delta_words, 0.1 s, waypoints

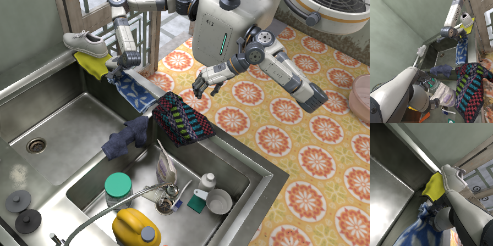R -200 983 958, 3 99 13, -79 -6 61, 3, tips 14 34 124, 20 52 126, 3 52 126, -12 47 122, -28 49 109. L 166 758 704, -9 99 -11, 100 9 3, 36, tips 15 -21 124, 21 -72 125, 4 -72 125, -13 -73 122, -27 -74 109. Camera 1232, 10 80 59, 99 -12 0

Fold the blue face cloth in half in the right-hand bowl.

R tipaway 0 close 3t505534485i498479490m502488495r500500500l500500500 L left 1 tipaway 0 close 1t500501500i500500500m500501500r500500500l500500500
